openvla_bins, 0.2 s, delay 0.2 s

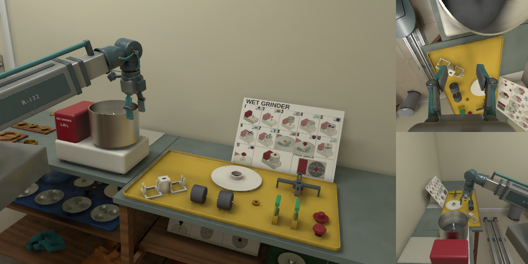R -225 -72 1186, 2 87 50, 47 -45 76, 56. Base. Camera 654, 5 -93 -37

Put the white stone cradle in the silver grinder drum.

137 141 124 123 172 149 149 128 128 128
